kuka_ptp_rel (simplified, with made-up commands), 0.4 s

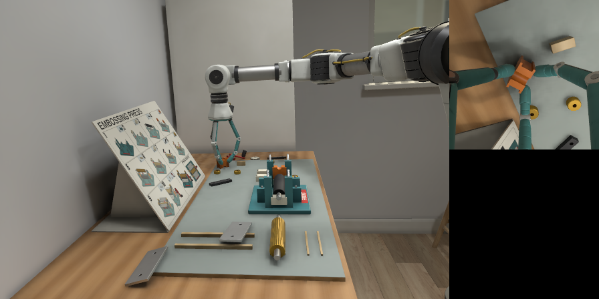R joints 82 72 -75 64 -95 90 50, 556 -587 37, 0 0 -100, -52 85 0, 25, tips 0 -20 199, 15 10 199, -15 10 199. Torso joints 276. Base. Camera 556 721 379, -1 -97 -23, -100 2 -6

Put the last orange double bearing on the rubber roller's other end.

PTP_REL {A1 0.46, A2 0.12, A3 0.16, A4 0.23, A5 -0.10, A6 0.65, A7 -0.15}
GRIP(9.9)
SET_index({index_x 1.3, index_y 0.0, index_z 0.2})
